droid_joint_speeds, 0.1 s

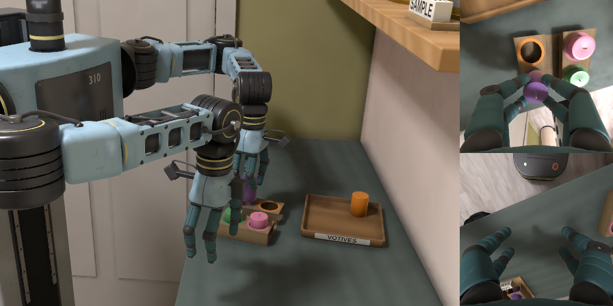R joints 97 24 -94 102 96 -86 -17, 427 -27 117, 0 2 -100, -7 100 2, 74, tips 19 -45 131, 19 45 131, -19 44 131, -19 -44 131. L joints 82 77 -84 132 -93 90 -33, 358 263 89, 0 0 -100, 3 -100 0, 16, tips 18 15 130, 19 -17 131, -19 -17 131, -19 16 131. Torso joints 655. Base. Camera 785 -687 593, -41 82 -39, 89 46 3

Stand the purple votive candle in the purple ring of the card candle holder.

[0.00, 0.00, 0.00, 0.00, 0.00, 0.00, 0.00, 0.34, 0.000, 0.000, 0.000, 0.000, 0.000, 0.000, 0.000, 0.000, 0.000, 0.000, 0.000, 0.000, -0.08, 0.08, -0.05, 0.07, -0.09, -0.08, 0.00, 0.99, 0.002, 0.009, 0.006, 0.000, 0.000, 0.000, 0.000, 0.000, 0.000, 0.000, 0.000, 0.000, 0.000, 0.000, 0.000, 0.00]
